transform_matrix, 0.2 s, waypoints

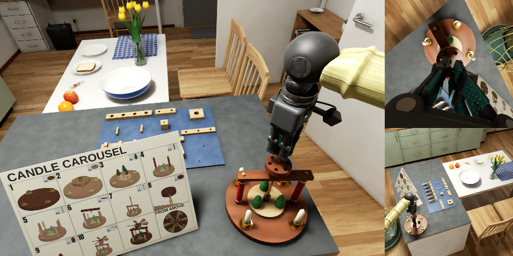R 525 -437 264, 1 0 -100, -65 76 0, 11. Base. Camera 158 -214 698, 73 -3 -69, -8 -100 -4
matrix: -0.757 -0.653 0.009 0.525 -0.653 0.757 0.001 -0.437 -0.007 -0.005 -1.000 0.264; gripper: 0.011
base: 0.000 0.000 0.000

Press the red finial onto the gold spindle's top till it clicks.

matrix: -0.759 -0.652 0.000 0.518 -0.651 0.759 -0.004 -0.441 0.003 -0.003 -1.000 0.258; gripper: 0.006
